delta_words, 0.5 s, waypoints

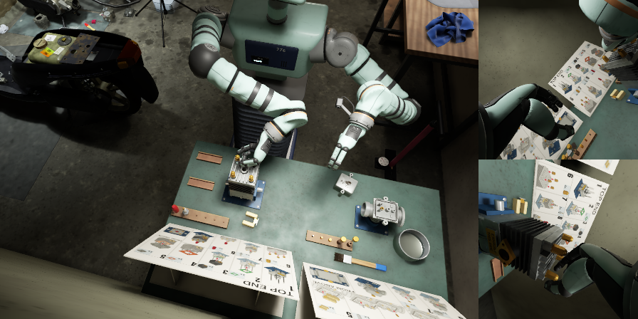R -8 767 407, -84 54 10, -12 0 -99, 12, tips 13 22 105, 13 57 105, 6 37 62. L 264 727 372, -23 90 -37, 46 43 78, 37, tips 12 -14 105, 17 -64 105, 4 -64 106. Base. Camera 969, -1 89 46, 100 1 0

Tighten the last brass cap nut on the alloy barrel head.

R left 4 away 1 ccw 19 close 1t500499500i500500500m500500500 L right 0 tipaway 0 close 1t500500500i500500500m500500500 B500500500
